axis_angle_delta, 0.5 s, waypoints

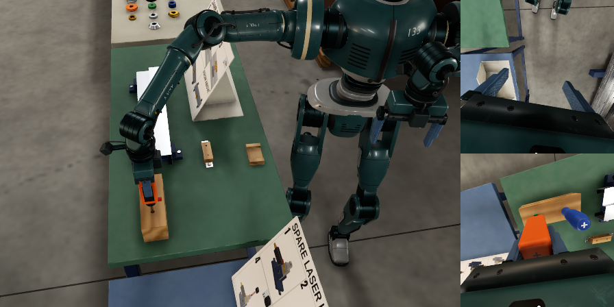R 470 -610 192, 0 -1 -100, -97 -25 0, 42. L 442 -9 394, 0 0 -100, 0 100 0, 110. Base. Camera 1143 -354 1070, -68 -4 -74, -8 100 2

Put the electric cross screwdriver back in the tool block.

right position: 0.0 0.0 -1.2; rotation: -0.85 -0.53 -0.04 0.1; gripper: 3.2
left position: 0.0 0.0 0.0
base: 0.0 0.0 0.0
